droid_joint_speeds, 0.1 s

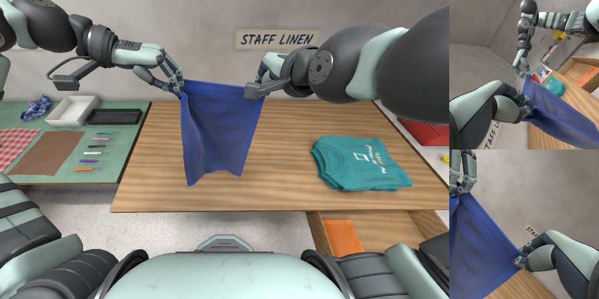R joints 161 34 75 126 68 -5 7, 429 -75 1311, 33 19 -93, 94 4 34, 0, tips 13 32 106, 19 44 106, 8 44 107, -10 38 102. L joints 115 55 109 99 57 -47 -91, 429 115 1314, 6 -42 -90, -9 90 -43, 0, tips 11 -40 102, 18 -47 106, 2 -50 107, -12 -46 104. Torso joints 795. Base. Head 0 55. Camera 126 1 1518, 57 0 -82, 0 -100 0

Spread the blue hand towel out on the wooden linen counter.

[0.00, 0.00, 0.00, 0.00, 0.00, 0.00, 0.00, 1.00, 0.000, 0.000, 0.000, 0.000, 0.000, 0.000, 0.000, 0.000, 0.000, 0.000, 0.000, 0.000, 0.00, 0.00, 0.00, 0.00, 0.00, 0.00, 0.00, 1.00, 0.000, 0.000, 0.000, 0.000, 0.000, 0.000, 0.000, 0.000, 0.000, 0.000, 0.000, 0.000, 0.000, 0.000, 0.000, 0.00, 0.00, 0.00]
